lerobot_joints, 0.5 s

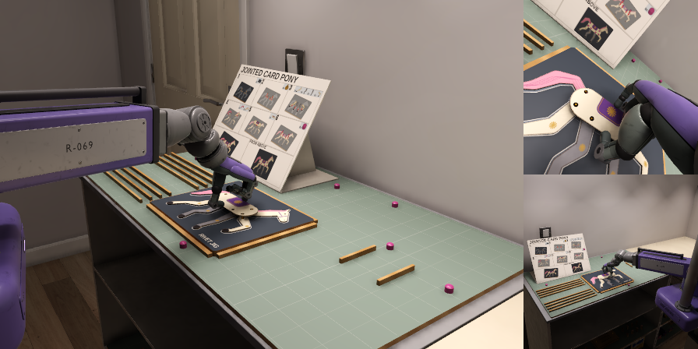R joints -33 84 9 -14 -50 29, 560 306 30, -3 4 -100, 98 18 -2, 23, tips 16 18 107, 16 79 105, 7 32 70, -8 29 64, -17 31 57. Torso joints 697. Base. Camera 206 -639 452, 39 86 -33, 91 -41 0
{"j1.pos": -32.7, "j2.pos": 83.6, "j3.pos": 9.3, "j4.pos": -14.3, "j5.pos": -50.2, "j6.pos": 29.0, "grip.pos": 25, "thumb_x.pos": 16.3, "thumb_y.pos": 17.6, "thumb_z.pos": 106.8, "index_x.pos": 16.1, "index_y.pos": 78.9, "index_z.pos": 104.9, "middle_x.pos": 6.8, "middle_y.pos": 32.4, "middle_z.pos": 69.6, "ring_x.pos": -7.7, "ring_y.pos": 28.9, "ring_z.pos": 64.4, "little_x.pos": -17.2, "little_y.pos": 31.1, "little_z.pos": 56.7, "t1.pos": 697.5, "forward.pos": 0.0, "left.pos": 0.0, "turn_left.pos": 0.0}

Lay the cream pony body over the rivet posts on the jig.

{"j1.pos": -32.7, "j2.pos": 82.7, "j3.pos": 10.3, "j4.pos": -14.2, "j5.pos": -49.2, "j6.pos": 29.0, "grip.pos": 8, "thumb_x.pos": 15.8, "thumb_y.pos": 22.7, "thumb_z.pos": 105.4, "index_x.pos": 16.7, "index_y.pos": 73.0, "index_z.pos": 103.3, "middle_x.pos": 6.8, "middle_y.pos": 32.0, "middle_z.pos": 70.3, "ring_x.pos": -7.9, "ring_y.pos": 28.7, "ring_z.pos": 63.8, "little_x.pos": -16.8, "little_y.pos": 31.2, "little_z.pos": 57.3, "t1.pos": 697.5, "forward.pos": 0.0, "left.pos": 0.0, "turn_left.pos": 0.0}
